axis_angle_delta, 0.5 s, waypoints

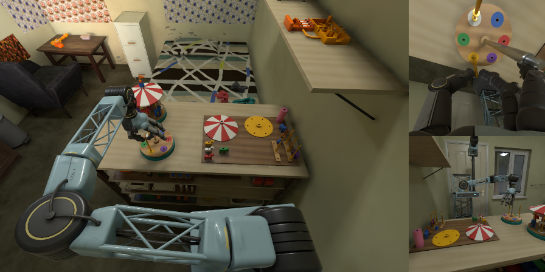R 583 458 177, 2 -8 -100, 18 -98 9, 9, tips 0 -18 175, 30 95 176, 0 15 178, -30 95 177. Camera 15 198 900, 61 -5 -79, -8 -100 0

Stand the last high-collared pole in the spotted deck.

position: -0.1 -1.0 4.0; rotation: -0.19 -0.12 -0.97 0.9; gripper: 1.7; thumb: 0.0 -0.4 0.0; index: 0.0 2.9 -1.8; middle: 0.0 0.5 0.0; ring: 0.0 2.8 -1.8
